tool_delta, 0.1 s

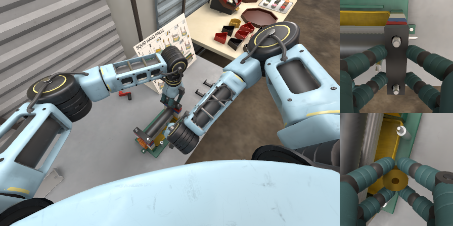R 16 544 194, -9 91 40, 89 25 -37, 2, tips 19 -9 131, 19 9 131, -19 9 131, -19 -9 130. L 13 496 324, 0 100 -1, 62 1 78, 17, tips 18 17 130, 19 -17 130, -19 -17 130, -19 16 130. Base. Camera 673, 0 88 47, 100 0 0

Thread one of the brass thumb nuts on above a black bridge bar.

R500500500500500500499t500500500i500500499m500500500r500500500 L500500508500500500485t500479490i501534479m501534479r501466479 B500500500
